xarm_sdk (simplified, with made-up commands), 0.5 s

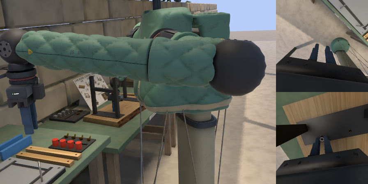R 164 -734 794, 12 12 -98, 71 -70 0, 15. L 598 532 1222, 0 0 -100, -24 -97 0, 22. Base. Camera 497 1268 1491, -24 -93 -27, -96 27 -6
right.set_servo_cartesian([164.2, -733.8, 793.8, 180.0, -10.0, 45.2])
right.set_gripper_position(113)
left.set_servo_cartesian([598.2, 532.4, 1222.4, 179.9, 0.0, -13.8])
left.set_gripper_position(174)
base.move(0.0, 0.0, 0.0)

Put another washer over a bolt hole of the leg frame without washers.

right.set_servo_cartesian([165.8, -732.5, 776.9, 180.0, -10.0, 45.2])
right.set_gripper_position(103)
left.set_servo_cartesian([598.8, 532.0, 1222.2, 179.9, 0.0, -13.8])
base.move(0.0, 0.1, 0.0)
